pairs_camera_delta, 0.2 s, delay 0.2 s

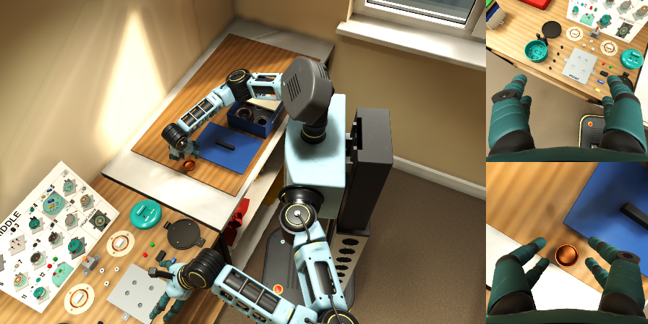R -225 -34 1552, 5 25 97, 99 -11 -2, 59, tips 18 -38 131, 19 38 131, -19 37 131, -19 -37 131. L -204 332 1014, -55 44 71, 6 -82 56, 112, tips 19 66 131, 19 -66 131, -19 -66 131, -19 66 131. Base. Camera 1316, -7 -57 -82

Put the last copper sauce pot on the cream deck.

R: position x=+2 y=+23 z=+33 rotation rx=-0.1 ry=-0.3 rz=+0.2 grip=-1 thumb thumb_x=+0 thumb_y=+0 thumb_z=+0 index index_x=+0 index_y=+1 index_z=+0 middle middle_x=+0 middle_y=+0 middle_z=+0 ring ring_x=+0 ring_y=+0 ring_z=+0 | L: position x=+0 y=+0 z=+0 rotation rx=+0.0 ry=-0.1 rz=+0.0 | base forward=+0 left=+0 turn_left=+0.0
